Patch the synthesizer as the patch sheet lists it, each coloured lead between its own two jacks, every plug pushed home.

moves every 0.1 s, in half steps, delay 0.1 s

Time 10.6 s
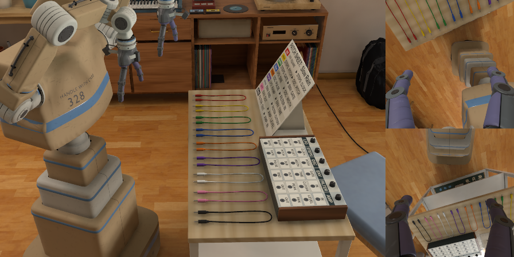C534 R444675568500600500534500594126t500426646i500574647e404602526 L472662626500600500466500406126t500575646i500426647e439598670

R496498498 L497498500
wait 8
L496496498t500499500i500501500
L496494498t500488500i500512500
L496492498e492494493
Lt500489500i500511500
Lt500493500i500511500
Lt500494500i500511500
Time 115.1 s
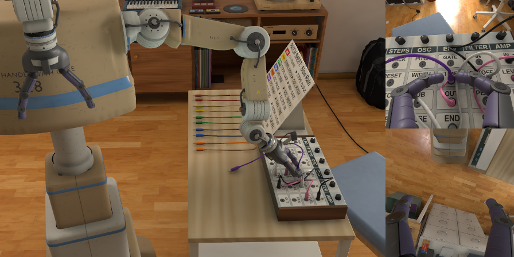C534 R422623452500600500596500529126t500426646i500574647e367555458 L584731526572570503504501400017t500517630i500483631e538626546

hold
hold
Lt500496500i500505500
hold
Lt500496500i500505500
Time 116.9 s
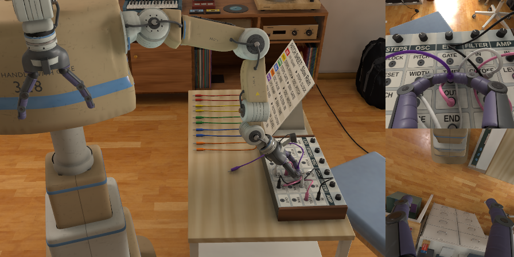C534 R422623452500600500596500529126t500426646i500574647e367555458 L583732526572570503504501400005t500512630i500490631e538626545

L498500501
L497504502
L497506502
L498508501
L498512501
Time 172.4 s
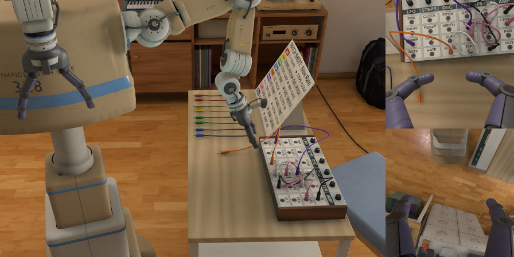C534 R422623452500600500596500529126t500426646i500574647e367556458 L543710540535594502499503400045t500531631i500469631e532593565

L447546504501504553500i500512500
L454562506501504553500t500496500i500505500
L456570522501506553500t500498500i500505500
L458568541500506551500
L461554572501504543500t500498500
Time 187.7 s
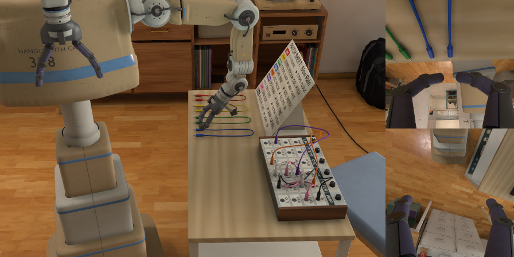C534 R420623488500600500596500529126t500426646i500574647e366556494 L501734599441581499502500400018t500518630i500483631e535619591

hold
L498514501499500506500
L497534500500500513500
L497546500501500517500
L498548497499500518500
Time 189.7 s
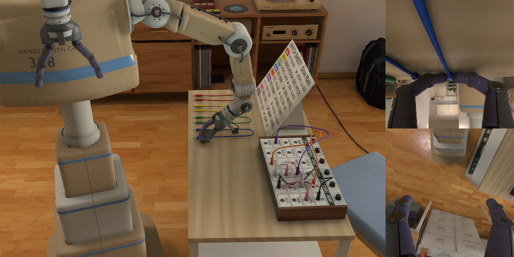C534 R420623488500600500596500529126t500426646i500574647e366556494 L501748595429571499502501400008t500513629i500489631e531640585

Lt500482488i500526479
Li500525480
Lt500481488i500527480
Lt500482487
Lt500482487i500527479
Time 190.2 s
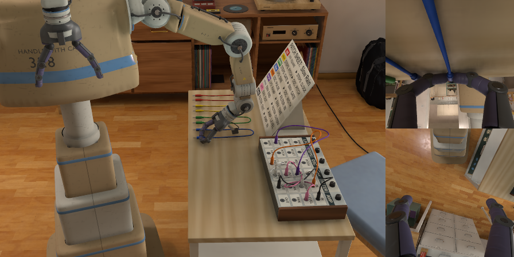C534 R420623488500600500596500529126t500426646i500574647e366556494 L501748595429571499502500400005t500512629i500490630e531640585

L497496502499500498500
L498482501498500491500
L498466494497502484500t500483487i500526480
L501454466496504473500t500486490i500521485
L504450438495506465500t500490493i500516490
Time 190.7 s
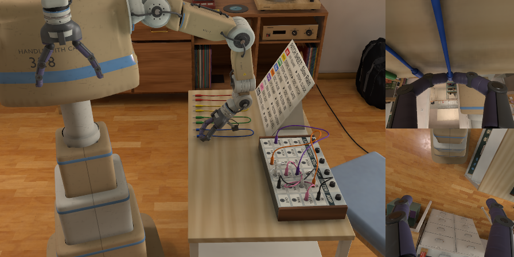C534 R421623488500600500596500529126t500426646i500574647e366556494 L501744594436577499500499400005t500512630i500490630e535628587

L509456406494506464500t500492495i500513492
L513466385495506465500
L515470375495506465500
L518470375494506464500
L524468383494506461500
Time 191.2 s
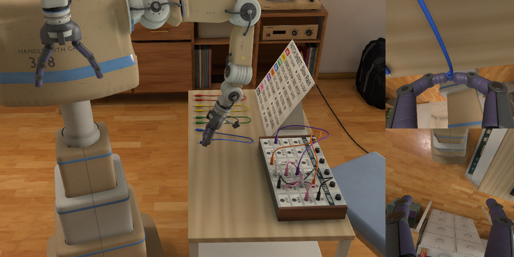C534 R420623488500600500596500529126t500426646i500574647e366556494 L506734565465594497494495400005t500512630i500490630e536617588

L534464386493508457500
L553458403492508452500t500490494i500515491
L572452430493508449500t500488492i500517488
L587446461493508449500t500487491i500520486
L602446487493506449500t500485489i500523483
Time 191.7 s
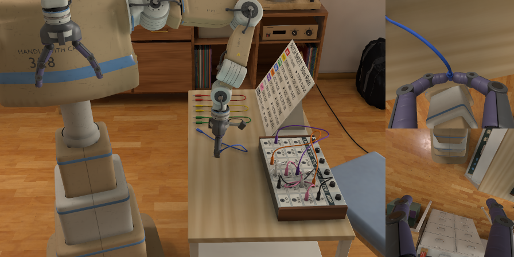C534 R420623488500600500596500529126t500426646i500574647e366556494 L519725541501600493485493401005t500512630i500490630e537619583

L609448502492506452500t500483488i500525481
L612452508492508452500t500482486i500527478
L616462510494508454500
L623472509493506457500t500481486i500528478
L623484507494506461500
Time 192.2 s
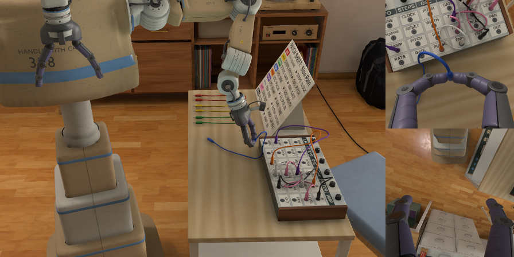C534 R420623488500600500596500529126t500426646i500574647e366556494 L554712540546587484475496403005t500511630i500490630e536610591

L620494506494506464500
L606506505495504468500
L585516504496504475500
L551536503497504484500
L522550502498502491500
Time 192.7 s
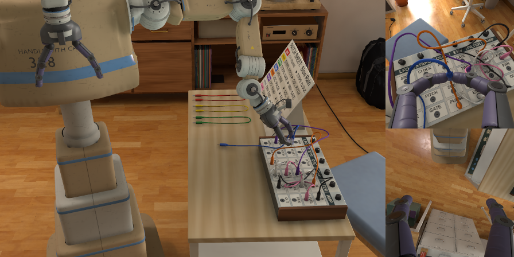C534 R421623488500600500596500529126t500426646i500574647e365556494 L583713540567571479471500404005t500511630i500490631e536615588

L504550502
L498536501
L497518502t500482486i500527479
Lt500485489i500523484
Lt500489492i500518489
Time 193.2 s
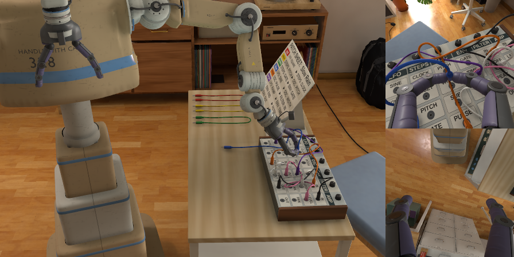C534 R421623488500600500596500529126t500426646i500574647e365556494 L585723541569569478470500405005t500511630i500490631e536622584

Lt500491494i500515491
hold
hold
L495480497
L494460492502500499500
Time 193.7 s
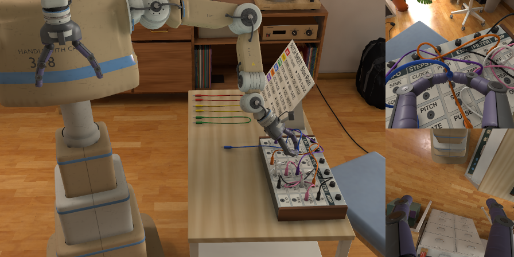C534 R421623488500600500596500529126t500426646i500574647e365556494 L584723540569569478470500405005t500511630i500490631e537621585

L494448489
L494444489
L493452491503500500500
L495464494
L498480497
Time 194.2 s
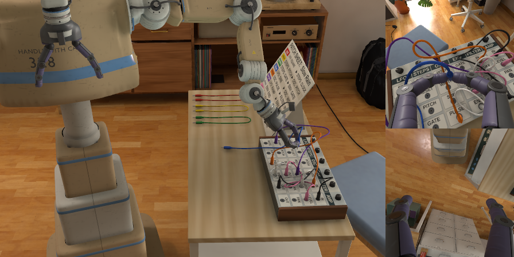C534 R420623488500600500596500529126t500426646i500574647e365556494 L583711537569569479470502405005t500511630i500490631e536614589

hold
hold
hold
hold
L496510501
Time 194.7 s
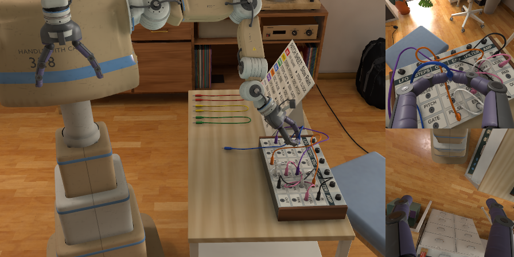C534 R421623488500600500596500529126t500426646i500574647e365556494 L583710537569570480470502405005t500511630i500490631e536613589

L496524501
L497532502
L496534501
L496534501
L495534504
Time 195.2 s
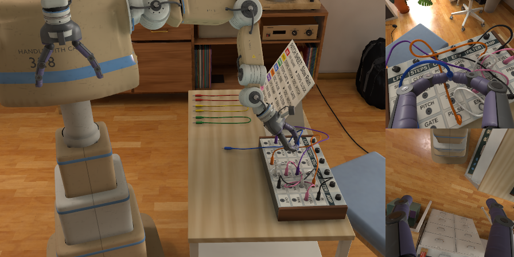C534 R421623488500600500596500529126t500426646i500574647e365556494 L583718537569570480470502405005t500511630i500490631e537620585

L494534502
L496532501
L497528502
L497522502
L497514505
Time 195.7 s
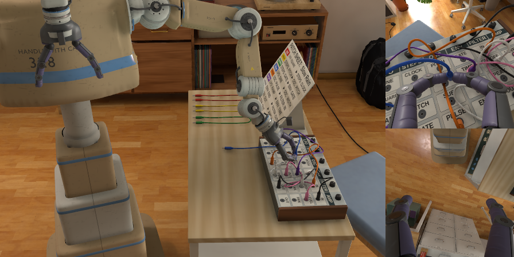C534 R421623488500600500596500529126t500426646i500574647e365556494 L583727537569569480470502405005t500511630i500490631e536627581

L496506511t500488493i500518489
L497500512t500487491i500521486
L497498512t500485489i500523483
L499500511t500483488i500526481
L499504508t500486491i500522485
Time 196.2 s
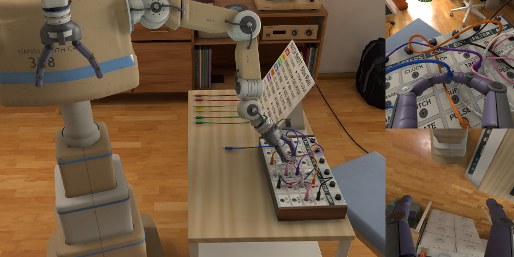C534 R421623488500600500596500529126t500426646i500574647e366556494 L582729540569570479470502405005t500511630i500490631e536627582

L497506505t500489494i500517490
L495508504t500489493
L497504500
Lt500488492i500519488
Lt500486491i500521486
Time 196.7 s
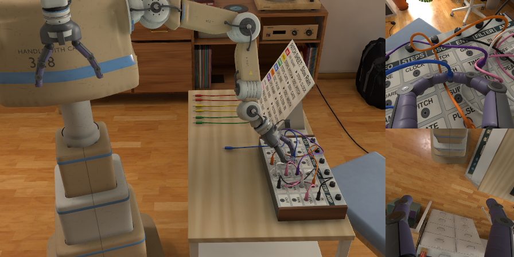C534 R420623488500600500596500529126t500426646i500574647e366556494 L582730540569569480470502405005t500511630i500490631e536628581

Lt500484489i500524483
Lt500483487i500526480
hold
L498502501t500481486i500528477
L498506501t500480485i500529476
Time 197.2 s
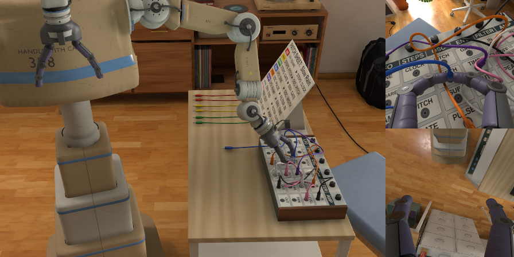C534 R420623488500600500596500529126t500426646i500574647e366556494 L582731540569570480470502405005t500511630i500490631e536628581

L497508500
L497508500
L498510501
L500510500
L500512500
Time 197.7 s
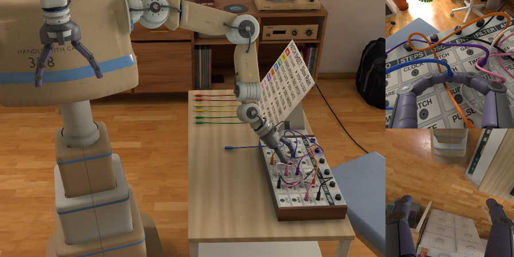C534 R420623488500600500596500529126t500426646i500574647e366556494 L583732540569569480470502405005t500511630i500490631e535630581

L500514500
L500512500
L500512500
L500514500
L500516500
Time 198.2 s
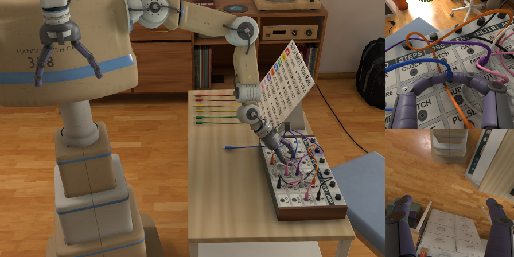C534 R420623488500600500596500529126t500426646i500574647e366556494 L583733540569569480470502405005t500511630i500489630e535631580

L500518500
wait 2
L500508500t500482488i500528480
L500498500t500490493i500517489
L500496500t500501499i500502498
Lt500506500i500494500
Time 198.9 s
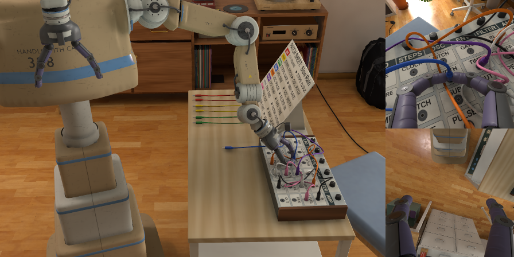C534 R421623488500600500596500529126t500426646i500574647e366556494 L583733540569570480470502405005t500511630i500489630e535630580

Lt500507501i500493501
L497496500t500506502i500492502
Lt500502501i500494502
hold
Li500497501
